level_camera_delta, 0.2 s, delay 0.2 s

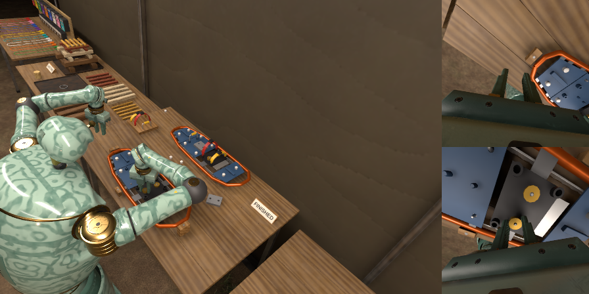R -222 954 837, 0 100 1, 99 0 -17, 25. L -502 877 1127, -1 100 0, 93 1 -36, 29. Base. Camera 1829, 8 62 78, 99 -12 0

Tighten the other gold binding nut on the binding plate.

R500500500499591500476 L500500500 B500500500
